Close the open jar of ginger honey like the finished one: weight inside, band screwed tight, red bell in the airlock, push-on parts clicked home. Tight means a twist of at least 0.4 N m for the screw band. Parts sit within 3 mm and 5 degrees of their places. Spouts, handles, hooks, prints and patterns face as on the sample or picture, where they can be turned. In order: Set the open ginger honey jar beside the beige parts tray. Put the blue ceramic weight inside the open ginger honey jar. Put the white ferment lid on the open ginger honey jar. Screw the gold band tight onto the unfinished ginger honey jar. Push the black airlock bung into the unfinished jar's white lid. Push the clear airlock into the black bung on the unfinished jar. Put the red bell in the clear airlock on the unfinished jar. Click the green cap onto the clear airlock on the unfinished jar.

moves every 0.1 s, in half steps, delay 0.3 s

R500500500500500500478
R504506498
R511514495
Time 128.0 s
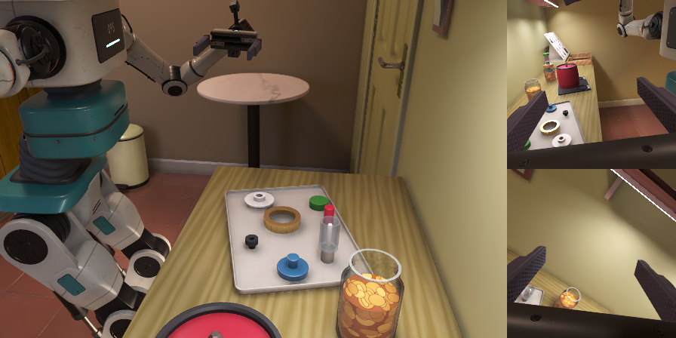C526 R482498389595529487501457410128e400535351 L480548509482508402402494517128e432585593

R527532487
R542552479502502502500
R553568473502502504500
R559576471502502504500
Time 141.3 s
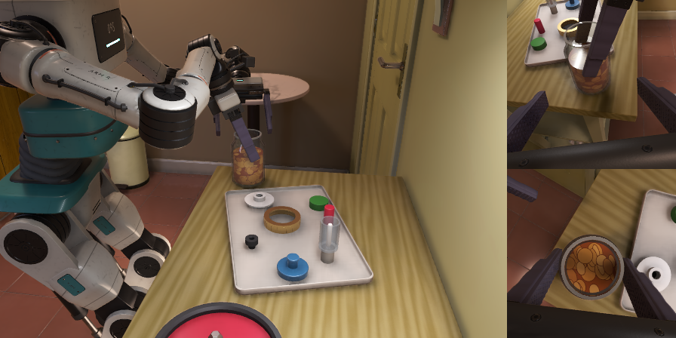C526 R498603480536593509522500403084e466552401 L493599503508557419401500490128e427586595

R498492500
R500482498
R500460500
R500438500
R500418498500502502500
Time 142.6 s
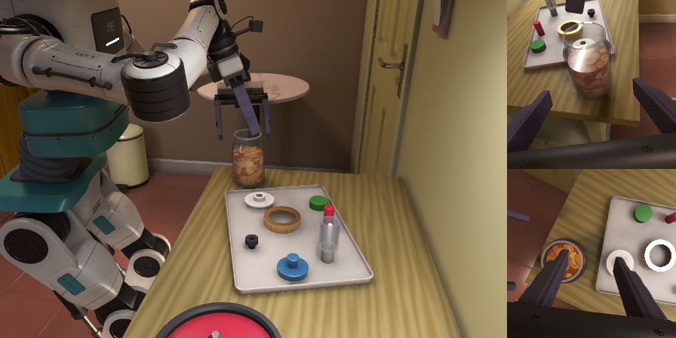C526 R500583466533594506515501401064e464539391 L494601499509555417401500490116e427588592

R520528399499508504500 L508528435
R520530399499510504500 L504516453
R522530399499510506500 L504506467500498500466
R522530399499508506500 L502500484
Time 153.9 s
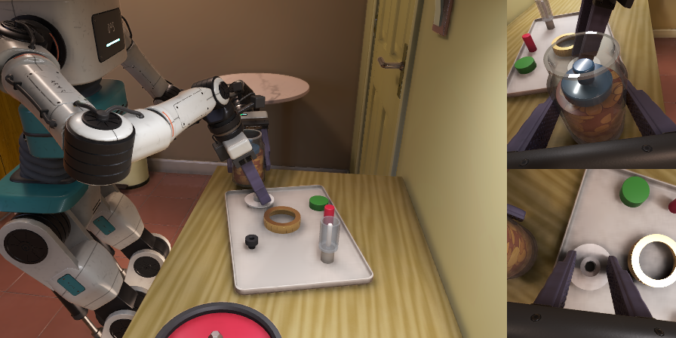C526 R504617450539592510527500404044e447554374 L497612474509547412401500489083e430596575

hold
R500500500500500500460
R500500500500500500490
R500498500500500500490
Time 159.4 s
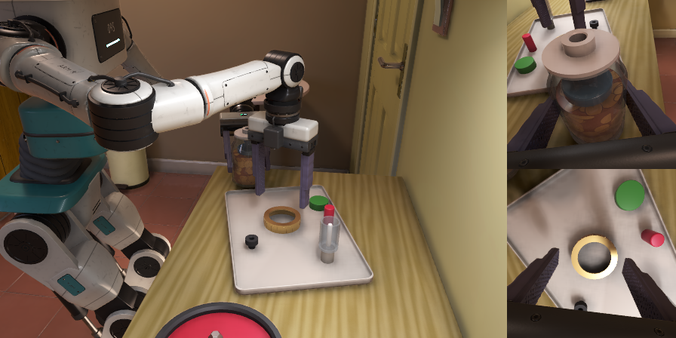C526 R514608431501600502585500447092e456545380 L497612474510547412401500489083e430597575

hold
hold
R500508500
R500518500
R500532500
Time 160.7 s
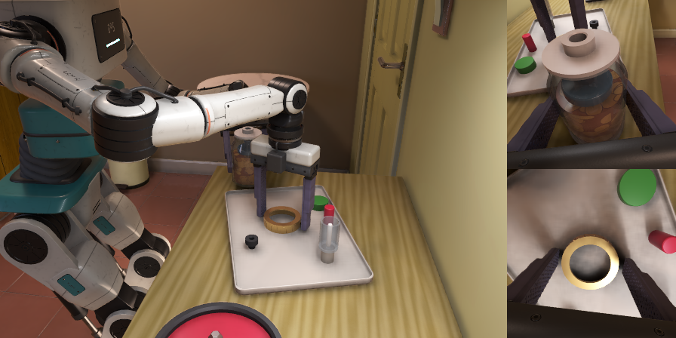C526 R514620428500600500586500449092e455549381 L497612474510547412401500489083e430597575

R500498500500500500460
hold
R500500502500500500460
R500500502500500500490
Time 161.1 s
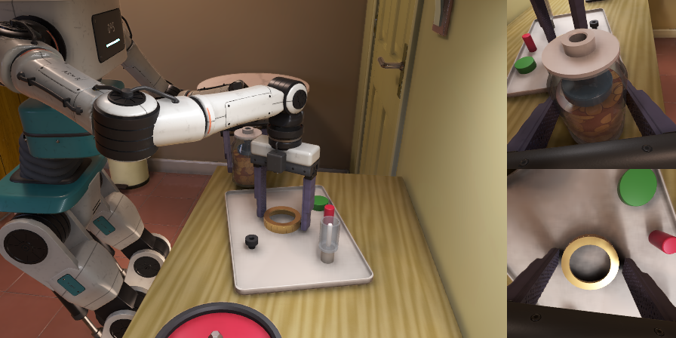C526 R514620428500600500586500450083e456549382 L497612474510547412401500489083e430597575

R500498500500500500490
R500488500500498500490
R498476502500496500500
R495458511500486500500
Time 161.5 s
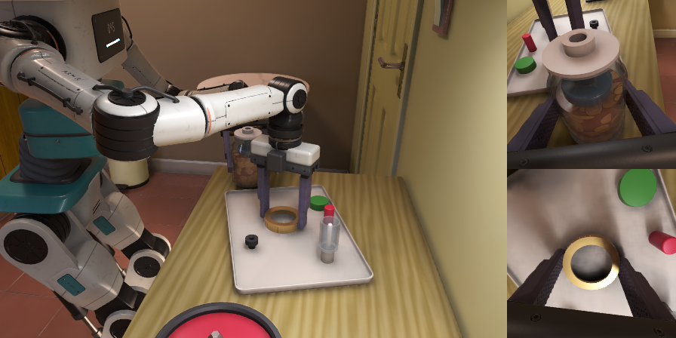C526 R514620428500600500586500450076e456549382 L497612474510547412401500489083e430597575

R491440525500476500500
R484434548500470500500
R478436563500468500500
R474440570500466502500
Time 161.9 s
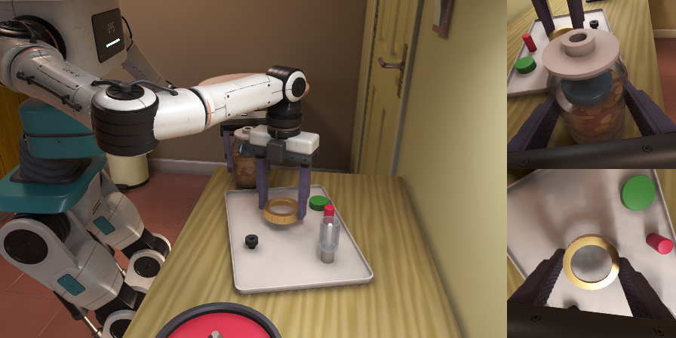C526 R514613430500600500590500456076e456547381 L497612474509547412401500489083e430597575

R475440572500466502500
R475438572500466500500
R475438572500466500500
R475438572500466502500e525454543
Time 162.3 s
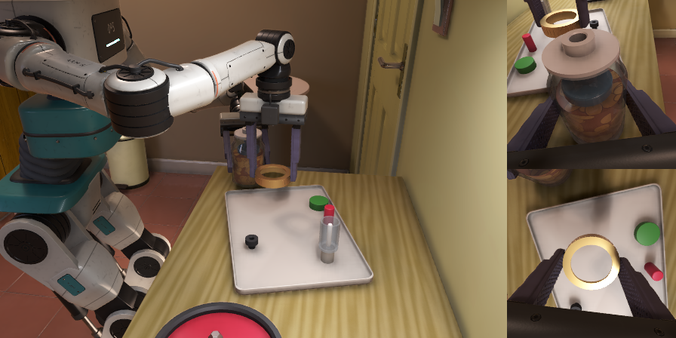C526 R510601442500600500597500476076e460542386 L497612474510547412401500489083e430597575

R475440572500466502500e522442546 Le500500500
R475450572500466500500e520458548
R475464574500466500500e516466546
R477488571500468500500e514466549
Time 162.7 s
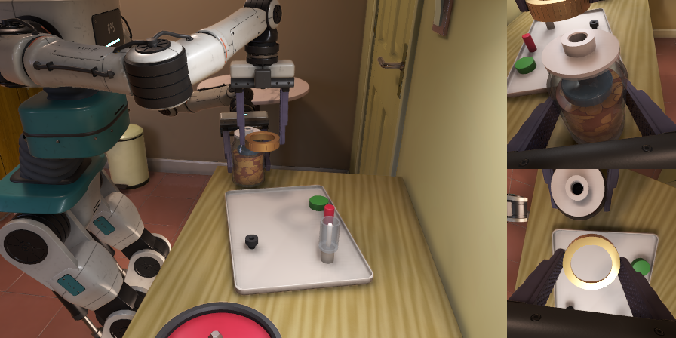C526 R503585459500600500600500505076e466535395 L497612474509547412401500489083e430597575

R480506563500472500500
R484514546502480500500
R489514528502488500500
R496508513
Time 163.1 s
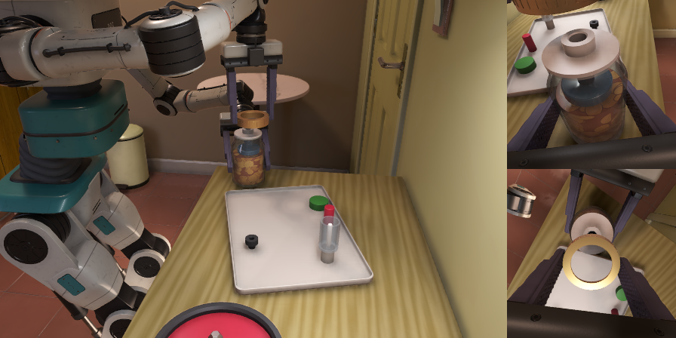C526 R498580475500600499595500530076e470526406 L497612474510547412401500489083e430596575

R499502504500498500500
R500500500
hold
R500502498
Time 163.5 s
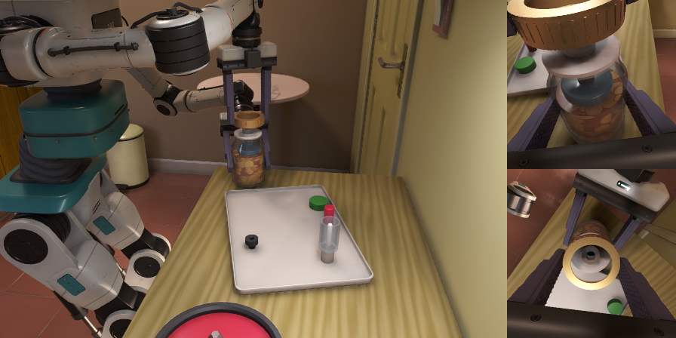C526 R496582480500600500593500538076e471526410 L497612474509547412401500489083e430596575

R500508500
R500518500
R500524500
R500526498 L500500500500500500494
R500522500
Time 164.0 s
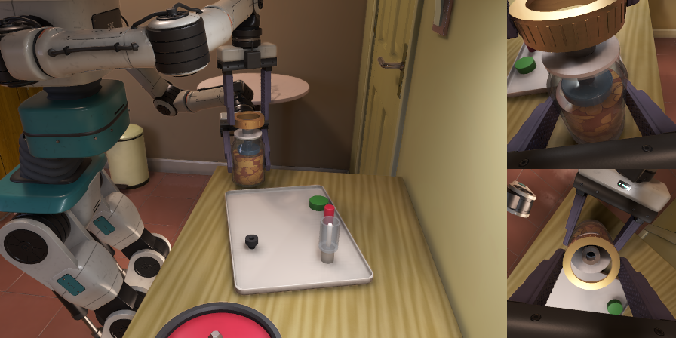C526 R496583480500600500593500538076e471527410 L497612474509547412401500489083e430596575

R500518500
R500516500
R500514500500504500500
R502510500500522500500
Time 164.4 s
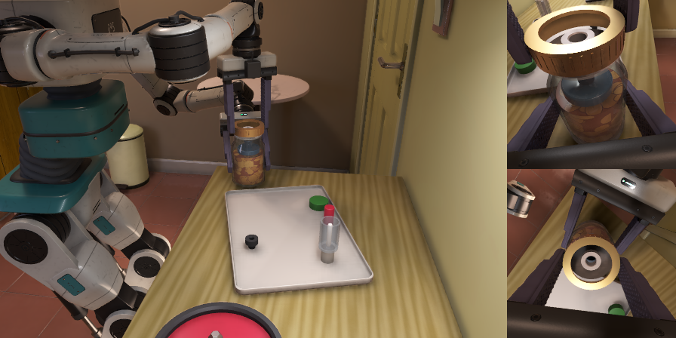C526 R496588480500600500593500538076e471529410 L497612474509547412401500489083e430596575

R502504500500544500500
R502504500500570500500
R502504500502592500500
R500504500502600500500
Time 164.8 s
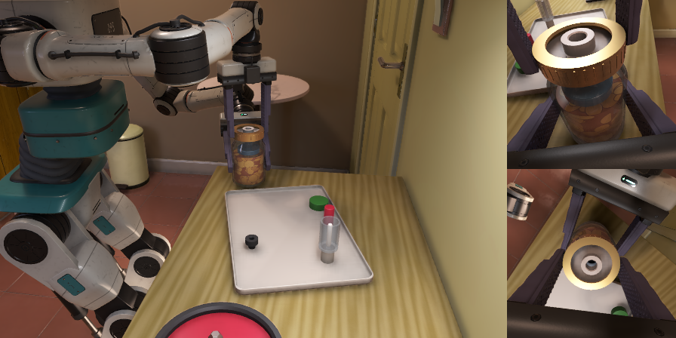C526 R496590480500600500595500532076e471530410 L497612474510547412401500489083e430596575

R500504500500602500500
R500504500500604500500
R502504500500604500500
R502504500500602500500 L500500500500500500500
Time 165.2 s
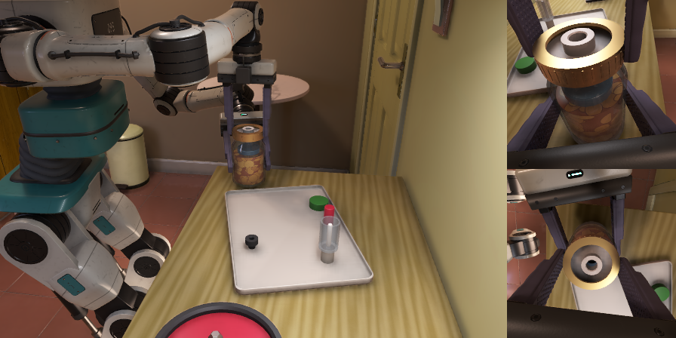C526 R496590480500600500598500480076e471531410 L497612474510547412401500489083e430596575

R502504500500602498500
R500504500500604498500
R500504500500604498500
R502504500500604498500
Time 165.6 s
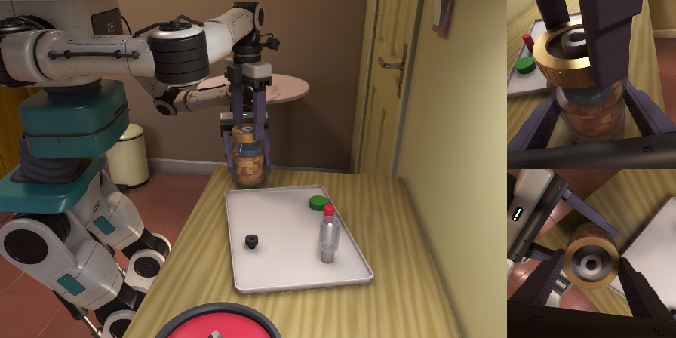C526 R496591480500600500550500413076e471530410 L497612474509547412401500490083e430597575

R502504500500602500500e500490502
R502504500500602500500
R500502500500604498500
R500502502500604498500
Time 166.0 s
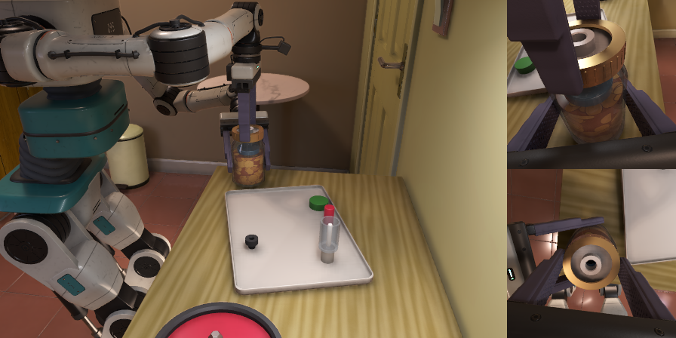C526 R496591480500600500475500403076e471530410 L497612474509547412401500490083e430596575

R502502502500598500500
R502502502502580500500
R502502502502560498513
R502502500500532500500
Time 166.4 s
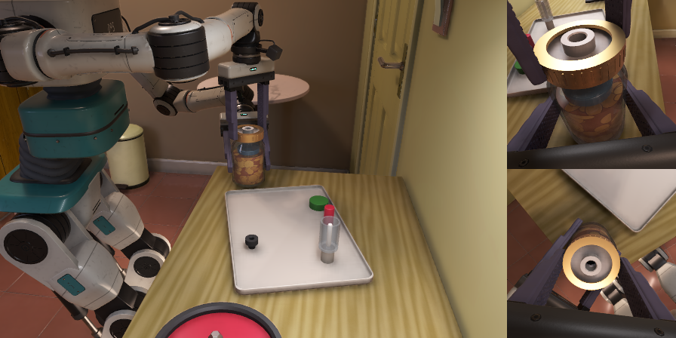C526 R496591480500600499415500447076e471529410 L497612474509547412401500490083e430596575

R502502502500510500500
hold
hold
hold
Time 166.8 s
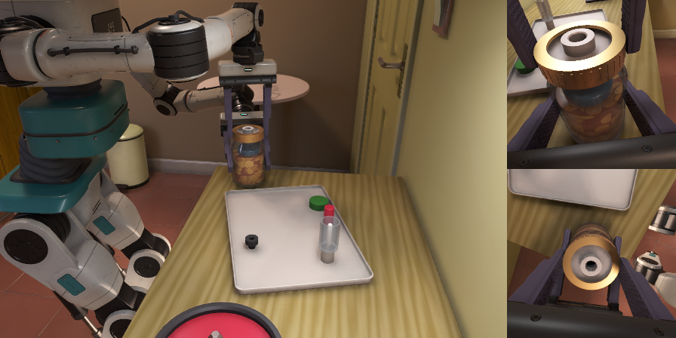C526 R496591480500600500401500488076e471529410 L497612474509547412401500489083e430596575

R500500500500496500500
R500500500500478500500
R500500500500456500500
R500498500500428500500
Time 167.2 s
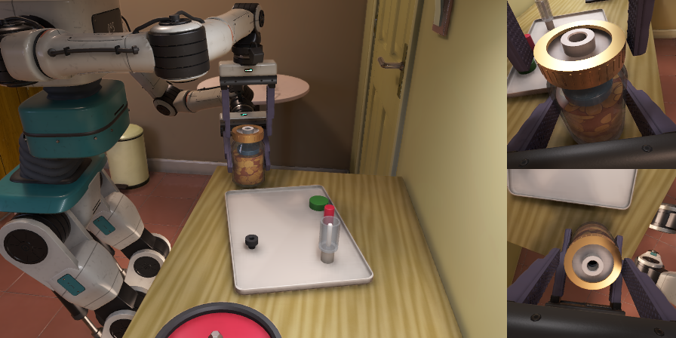C526 R496591480500600500401500490089e471529410 L497612474509547412401500489083e430597575

R500500500500406500500
R500500500500398500500
R498500500500396500500
R498500498500396500500
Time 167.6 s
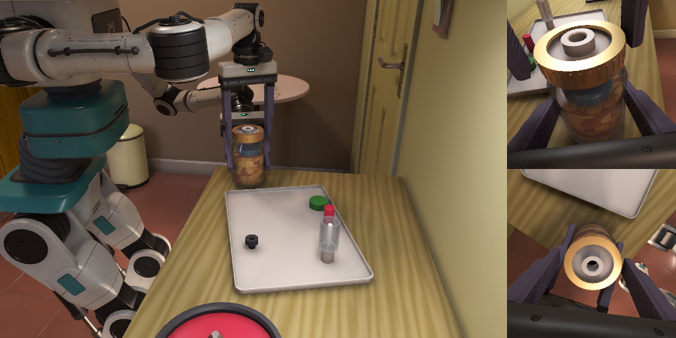C526 R496591480500600500409500459089e471529410 L497612474509547412401500489083e430597575

R500500498500396500500
R500500500500396500500
R500500500500396500500
R500500500500394500500
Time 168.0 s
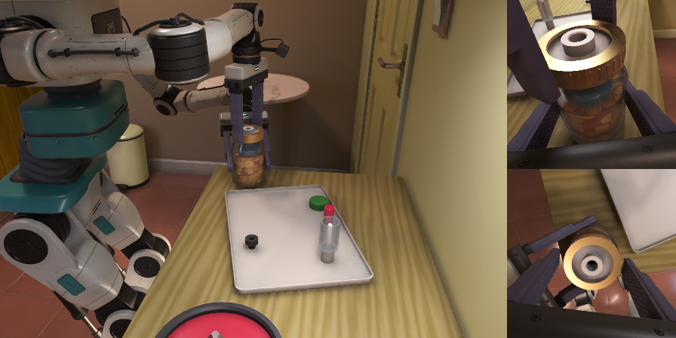C526 R496591480500600500464500407089e471530410 L497612474509547412401500489083e430597575

R500500500500394500500
R500500500500396500500
R500500500500396500500
R500500500498396500500
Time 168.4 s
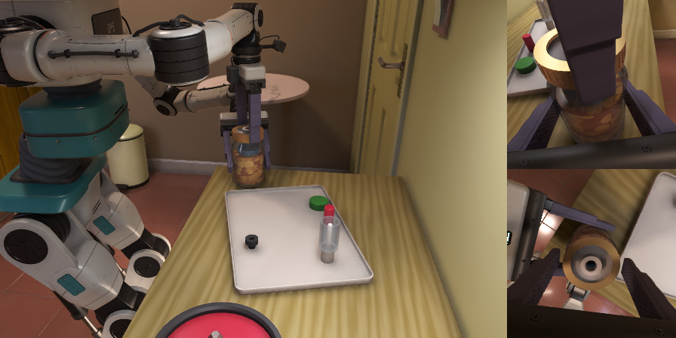C526 R496591480500600500541500409089e471530409 L497612474509547412401500489083e430597575

R500500500498396500500
R500500500500396500500
R500500500500396500500
R500500500500396500500
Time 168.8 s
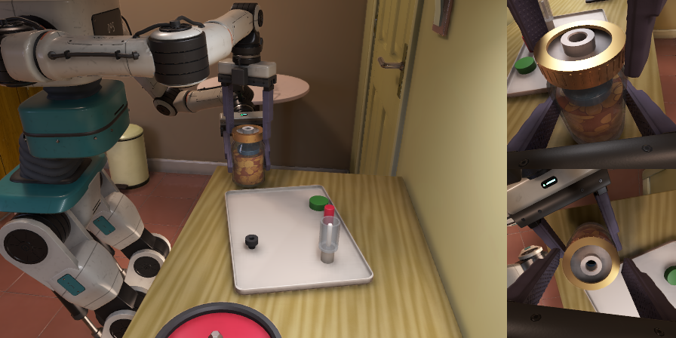C526 R496591480500600500593500464089e471531410 L497612474509547412401500489083e430597575

R500498500500396500500
R502498500498396500500
R500500500498396500500
R500500500500396500500
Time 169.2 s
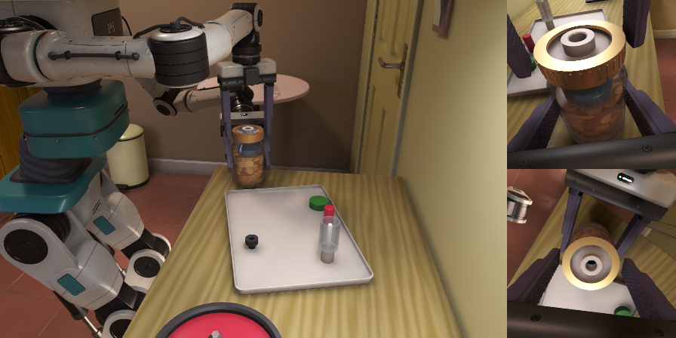C526 R496591480501600500591499540089e471531409 L497612474509547412401500489083e430597575

R500500500500394502500
R500500500500394500500
R500500500500396500500
R500500500498396500500
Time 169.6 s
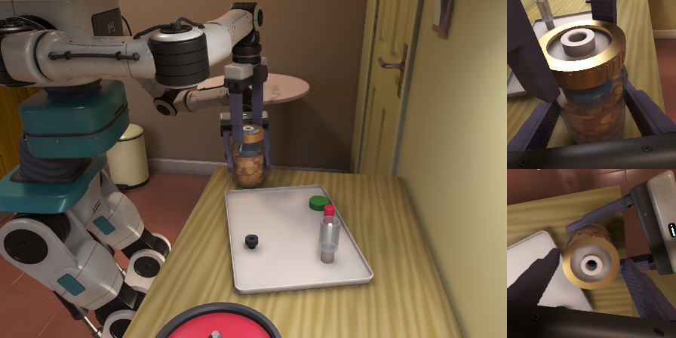C526 R496591480501600500536500593089e471531409 L497612474509547412401500489083e430596575

R500500500498400500500
R500500500500418500500
R500500500500440500500
R500500500500468500500
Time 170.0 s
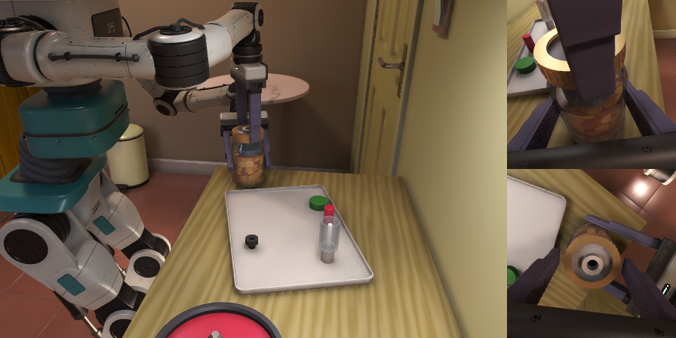C526 R496591480500600500459500591089e471532410 L497612474509547412401500489083e430597575

hold
hold
R500500500500500500481
hold
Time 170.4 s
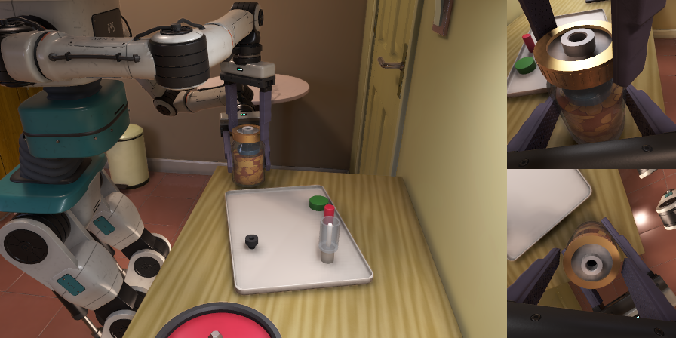C526 R496591480500600500423500564089e471532410 L497612474509547412401500489083e430596575

hold
hold
hold
hold
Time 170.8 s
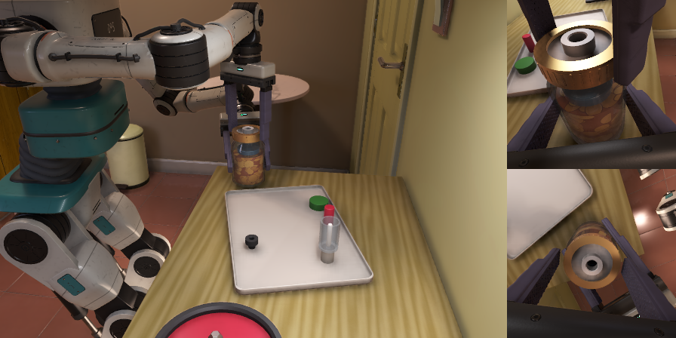C526 R496591480500600500423500563089e471532410 L497612474509547412401500489083e430596575

hold
R500500500500500500492
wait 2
R500500500500522500500
R500500500500548500500
R500500500500576500500
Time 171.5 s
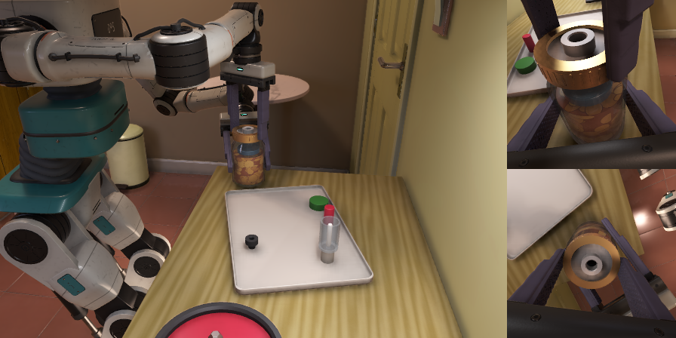C526 R496591480500600500423500563076e471532410 L497612474509547412401500489083e430597575

R500500500500596500500
R500500500500606500500
R500500500500608500500
R500500500500608500500
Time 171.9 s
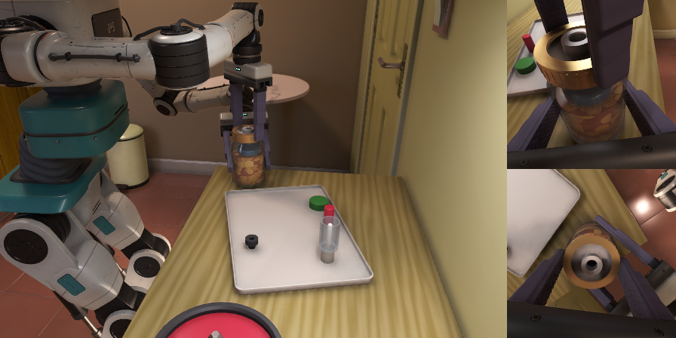C526 R496591480500600500448500585076e471532410 L497612474509547412401500490083e430597575

R500500500500608498500e500494500
R500500500500608498500
R500500500500608500500
R500500502502608500500
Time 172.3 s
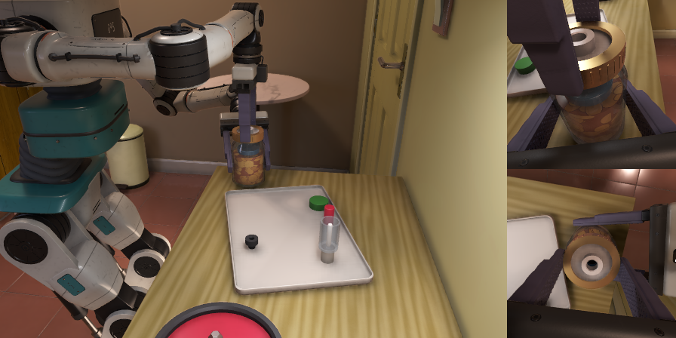C526 R496591480500600500515500599076e471532410 L497612474509547412401500490083e430597575

R500500502500608498500
R500500502500608498500
R500500500502608498500
R502500500502608498500
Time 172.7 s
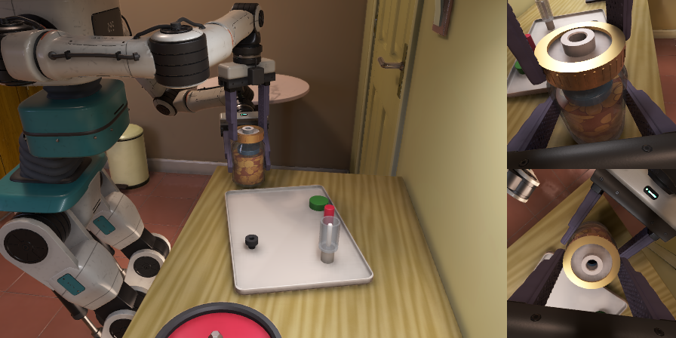C526 R496591480500600500587500549076e471531410 L497612474509547412401500490083e430596575

R502500502500608498500e500494500
R502500502500608498500 Le502502500
R502500500500608498500e500496500
R502500500500608498500
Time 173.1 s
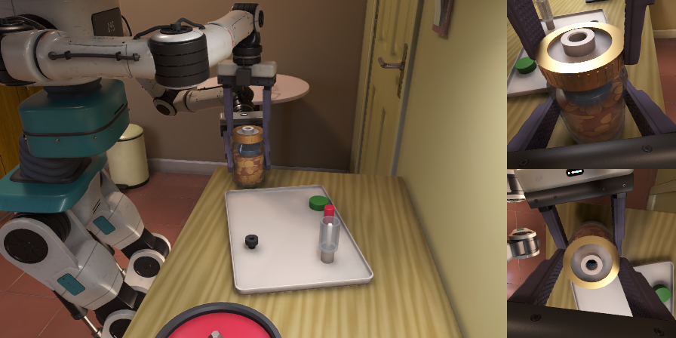C526 R496591480499600500596500471076e471532410 L497612474509547412401500489083e430596575

R502500500500608498500 L498500498500500500490
R502500500500608498500
R502500500500604498500
R502500500500584498500
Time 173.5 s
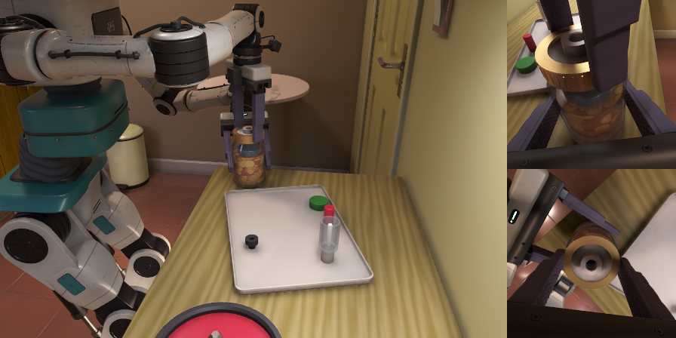C526 R496592480499600500545500411076e471531409 L497612474510547412401500489083e430596575

R502500498498564498500
R502500498498550498500
R502500498498544498500
R502500498498540498500
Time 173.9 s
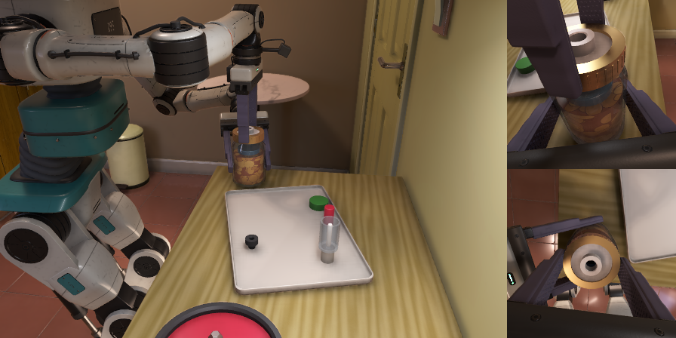C526 R496592480500600501473500404076e471531409 L497612474510547412401500489083e430596575

R504500500500540500500
R506500499500532500500
hold
R502500500500514498500
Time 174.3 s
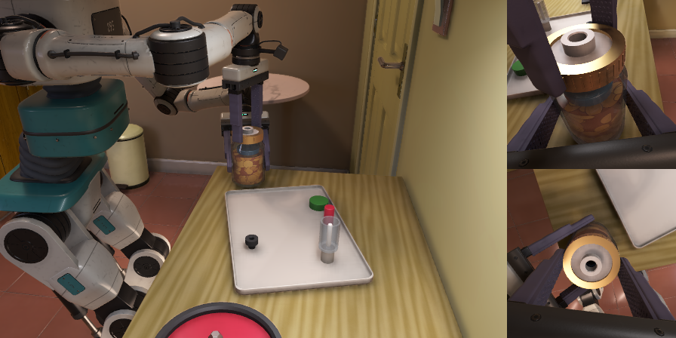C526 R495592480500600500446500416076e471531409 L496612474506547412400500493083e431595574

hold
hold
R504500501500512500513 L506500499500488500509
hold
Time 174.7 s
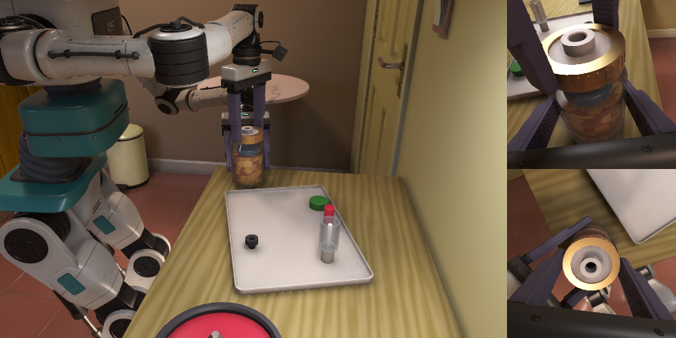C526 R496592480500600500439500421076e471531409 L496612474505547412400500494083e431595574

hold
R502500500
hold
hold
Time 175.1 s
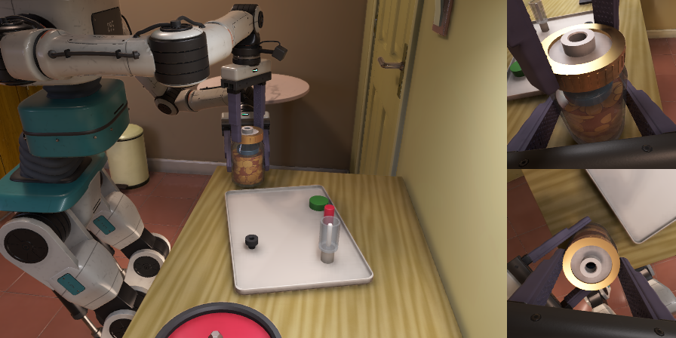C526 R496592480500600499438499421076e471531410 L496611474505547412400500494083e431595574

R500498500
R500488500
R500474500500498500500
R500450498500492496500
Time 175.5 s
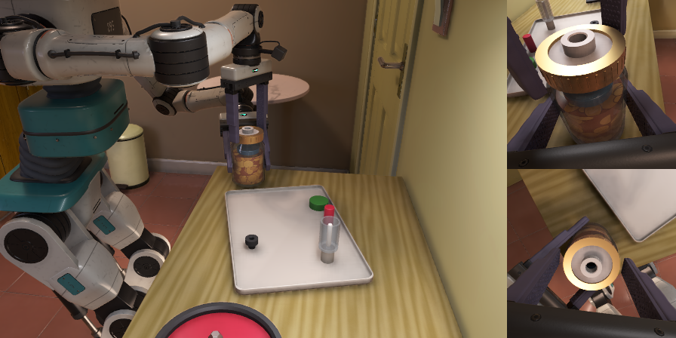C526 R496592480500600500435500424089e471531410 L497612474510547412401500489083e430596575

R501434492497486490460
R504452465495480489460
R506484435494474487460
R505516413494474487500
